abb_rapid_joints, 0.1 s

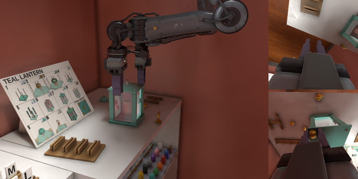R joints -12 -1 -47 95 75 -81 140, 249 -48 188, -1 0 -100, -19 98 0, 32. L joints -38 -5 4 125 27 -87 -21, 201 291 244, 0 0 -100, 22 -98 0, 24. Torso joints 786. Base. Camera -208 1074 522, 39 -87 -30, -91 -40 0
T_ROB_R: MoveAbsJ [-11.8,-0.6,-46.7,95.2,74.6,-81.0,140.5], vmax, fine, tool0;
T_ROB_R: g_MoveTo 31.9;
T_ROB_L: MoveAbsJ [-38.0,-5.1,3.9,125.3,27.2,-86.8,-20.7], vmax, fine, tool0;
T_ROB_L: g_MoveTo 23.8;
Set_torso [785.7];
Set_base [0.0,0.0,0.0];

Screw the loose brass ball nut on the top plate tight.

T_ROB_R: MoveAbsJ [-11.7,3.6,-48.5,97.4,62.9,-83.4,126.8], vmax, fine, tool0;
T_ROB_L: MoveAbsJ [-38.0,-5.1,4.0,125.2,27.2,-86.8,-20.7], vmax, fine, tool0;
Set_base [0.1,0.1,0.0];
